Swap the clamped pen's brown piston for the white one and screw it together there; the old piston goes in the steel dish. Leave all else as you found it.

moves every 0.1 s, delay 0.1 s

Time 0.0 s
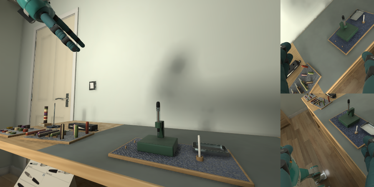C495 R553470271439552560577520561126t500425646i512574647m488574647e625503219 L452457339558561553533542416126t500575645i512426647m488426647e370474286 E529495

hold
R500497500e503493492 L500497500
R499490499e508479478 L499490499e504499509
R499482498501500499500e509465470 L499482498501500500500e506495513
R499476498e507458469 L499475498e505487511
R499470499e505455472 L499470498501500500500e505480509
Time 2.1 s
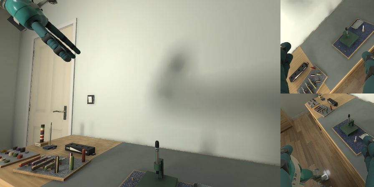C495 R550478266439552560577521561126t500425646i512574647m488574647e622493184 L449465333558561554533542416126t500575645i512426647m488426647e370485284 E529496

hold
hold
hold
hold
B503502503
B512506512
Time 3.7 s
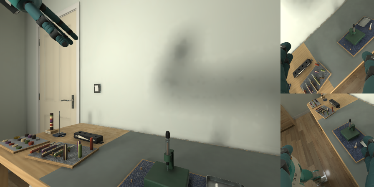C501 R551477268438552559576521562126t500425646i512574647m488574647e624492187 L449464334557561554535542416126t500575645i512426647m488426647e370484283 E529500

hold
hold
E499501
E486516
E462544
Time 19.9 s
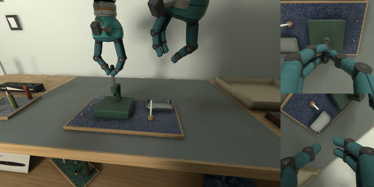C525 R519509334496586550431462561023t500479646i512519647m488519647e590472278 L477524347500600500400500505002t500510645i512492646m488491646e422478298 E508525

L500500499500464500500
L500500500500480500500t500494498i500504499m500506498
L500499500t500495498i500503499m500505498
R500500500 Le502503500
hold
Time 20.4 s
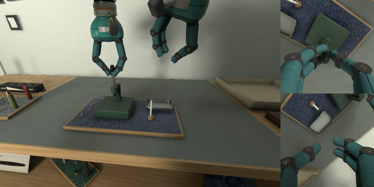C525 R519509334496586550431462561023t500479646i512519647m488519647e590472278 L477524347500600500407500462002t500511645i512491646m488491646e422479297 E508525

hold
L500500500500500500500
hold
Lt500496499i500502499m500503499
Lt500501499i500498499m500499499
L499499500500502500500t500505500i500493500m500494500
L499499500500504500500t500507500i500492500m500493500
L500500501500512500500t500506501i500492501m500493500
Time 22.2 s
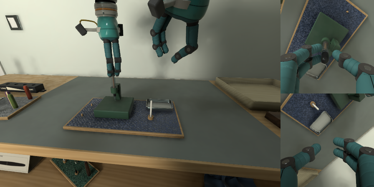C525 R519509334496587550431462561023t500479646i512519647m488519647e590472277 L477524348500600500472500596018t500518646i512483647m488483646e423476298 E508525

L502499500500561500500
L501500499500561500500
L501500499500560500500
L501500499501560500500
L501499499501560500500
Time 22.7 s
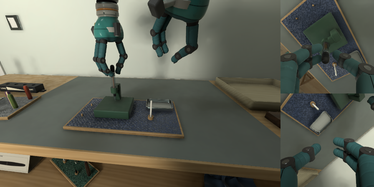C525 R519509334496587550431462561023t500479646i512519647m488519647e590472277 L478524348500600500574500567018t500518646i512483647m488483646e423474298 E508525

L500500498500560500500
L500500498500561500500
L500500498500561500500
L499500499500560500500
L499500499500560501500
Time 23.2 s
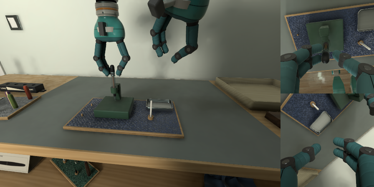C525 R519509334496587550431462561023t500479646i512519647m488519647e590472277 L478524347500600500588500453018t500518646i512483647m488483646e422472298 E508525

L499500499500561501500
L499500499500561500500
L498500499500560500500
L498500500500554500500
L499499501500544500500
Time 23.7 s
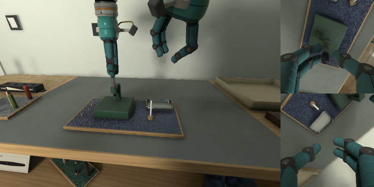C525 R519509334496587550431462561023t500479646i512519647m488519647e590472277 L477524346500600500497500400018t500518646i512483647m488483646e421471298 E508525

L499500501500529500500
L500500500500513500500
hold
hold
hold
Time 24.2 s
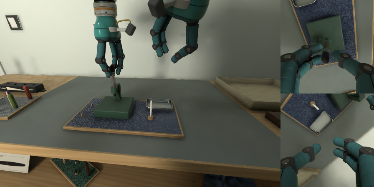C525 R519509334496587550431462561023t500479646i512519647m488519647e590472277 L477524347500600500463500407018t500518646i512483647m488483646e421471298 E508525

L500500500500498500500t500495500i500505500m500504500
L500500500500496500500
L500500500500494500500t500494500i500506500m500504500
L500500500500492500500t500495500i500506500m500505500
L500500500500489500500t500495500i500506500
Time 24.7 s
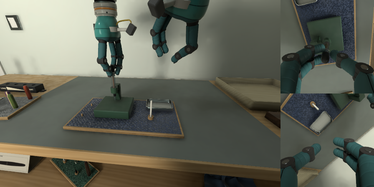C525 R519509334496586550431462561023t500479646i512519647m488519647e590472277 L477524347500600500469500405008t500513646i512488647m488487646e421471298 E508525

L500500500500484500500t500499499i500501499m500505500
L501500500500474500500t500498499i500502499m500501500
L501500500500463500500t500494498i500505498m500502499e502505500
L501500500500453500500t500491497i500508498m500504498
L501500500500446500500t500492497i500506498
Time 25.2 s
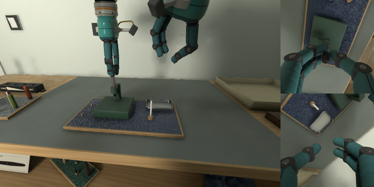C525 R519509334496586550431462561023t500479646i512519647m488519647e590472277 L478524347500600500526500404003t500511646i512491647m488490647e421472298 E508525

L501500501500443500500i500506498m500505498
L501500502500442500500t500492496i500507497
L501500502500442500500t500491496m500505498
L501500502500442499500
L500500502500442499500
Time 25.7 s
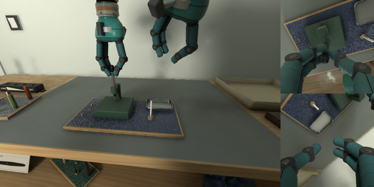C525 R519509334496586550431462561023t500479646i512519647m488519647e590472277 L478524347500600500597500476002t500510645i512491647m488490646e422473298 E508525

L500500502500441500500
L500499502500441500500
L499499501500442500500
L499500501500442500500
L499500501500442500500
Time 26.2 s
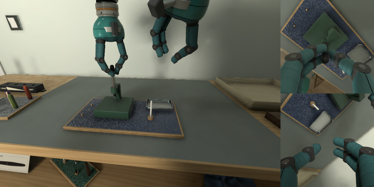C525 R519509334496587550431462561023t500479646i512519647m488519647e590472277 L478524348500600500567500574002t500510645i512491647m488490646e423474298 E508525

L498499501500442500500
L498499500500442500500e500506500
L498500500500442500500
L499500500500442499500
L499499499500442500500
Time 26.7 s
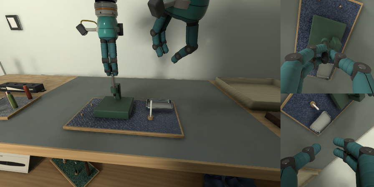C525 R519509334496586550431462561023t500479646i512519647m488519647e590472277 L477524348500600500466500594002t500510645i512491647m488490646e422476298 E508525

L499500499500442500500
L499500499500442500500
L499499499500442499500
L500500499500442499500
L500500499500443500500
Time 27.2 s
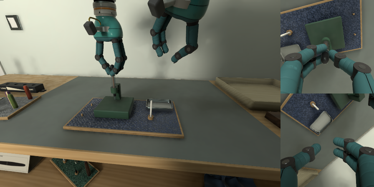C525 R519509334496586550431462561023t500479646i512519647m488519647e590472278 L476524348500600500401500516002t500510645i512491647m488490646e422478298 E508525

L500499499500452500500
L500500499500465500500
L500500500500481500500
L500500500500493500500
hold
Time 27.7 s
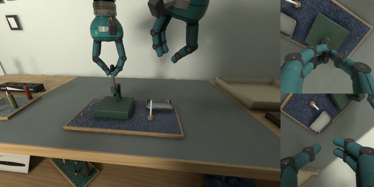C525 R519509334496586550431462561023t500479646i512519647m488519647e590472277 L477524347500600500407500463002t500510645i512491647m488490646e422479297 E508525

hold
hold
L500499501500501500500t500496498i500503498m500502499
L500499501500503500500t500503499i500497499m500497499
L500500501500507500500t500508500i500493500m500493500
L499500501500519500500t500508500i500493500m500493500
